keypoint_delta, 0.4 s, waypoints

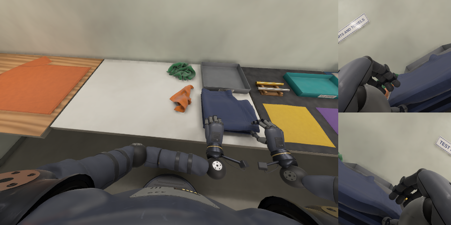R 419 498 264, -6 64 76, 7 -76 65, 31, tips 14 23 124, 21 68 125, 4 69 125, -13 68 121, -27 70 109. L 230 498 282, 21 65 74, -6 76 -65, 32, tips 15 -22 125, 21 -69 126, 4 -69 125, -13 -69 122, -28 -71 109. Base. Head 6 54. Camera 563, 0 81 58, 100 0 0

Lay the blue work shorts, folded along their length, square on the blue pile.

R498480483496523469498525487t501498500i500504500m500503500r500504500l500505500 L498480483498522469500526486t500502500i500496500m500497500r500496500l500496500 B500500500
